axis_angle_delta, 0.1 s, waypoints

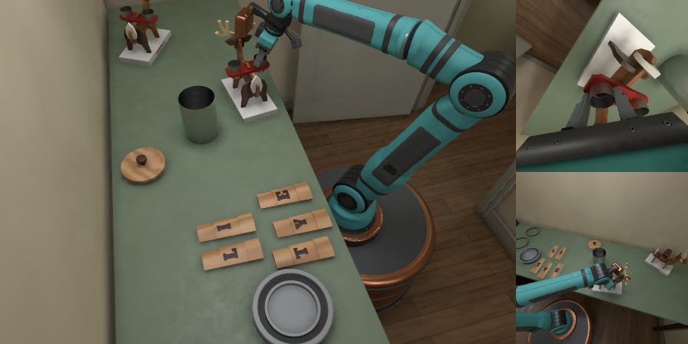R 319 -346 154, 27 -22 -94, 63 78 0, 42. Camera 628 664 894, -18 -60 -78, -96 29 0

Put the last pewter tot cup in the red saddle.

rotation: -0.80 0.01 0.60 0.4; gripper: 5.3
